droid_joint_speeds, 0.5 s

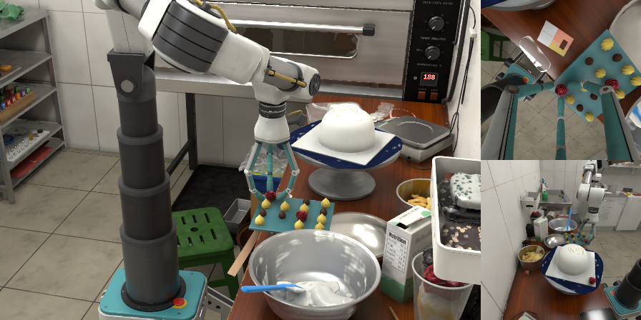R joints 84 56 -116 114 -107 64 -35, 370 -210 887, 0 0 -100, 14 -99 0, 34, tips 0 -23 200, 20 12 200, -20 12 200. Torso joints 498. Base. Camera 475 -1476 1628, -12 88 -46, 99 13 -1

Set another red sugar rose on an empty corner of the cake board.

[0.00, 0.00, 0.00, 0.00, 0.00, 0.00, 0.00, 0.87, 0.000, 0.013, 0.000, -0.007, -0.005, 0.000, 0.010, -0.006, 0.000, 0.000, 0.000, 0.000, 0.000]
